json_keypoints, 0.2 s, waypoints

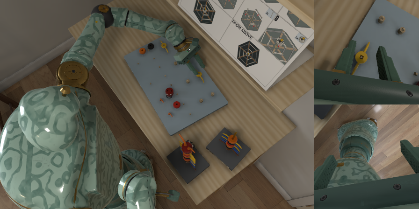R 282 -159 293, 0 0 -100, 0 -100 0, 110. L 526 376 85, 46 -55 -70, -76 -65 0, 36. Base. Camera 399 -243 1187, -6 40 -92, 99 -10 -11
{"right": {"points": [281.8, -159.0, 412.8, 281.6, -94.2, 292.7, 281.7, -224.2, 292.9]}, "left": {"points": [470.7, 441.8, 169.4, 504.7, 358.1, 85.6, 547.5, 394.5, 85.4]}, "base": [0.0, 0.0, 0.000]}

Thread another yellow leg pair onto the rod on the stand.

{"right": {"points": [281.9, -159.2, 412.8, 281.7, -94.4, 292.7, 281.7, -224.4, 292.9]}, "left": {"points": [473.0, 440.8, 157.9, 507.0, 357.1, 74.1, 549.8, 393.4, 73.9]}, "base": [-0.1, 0.2, 0.000]}
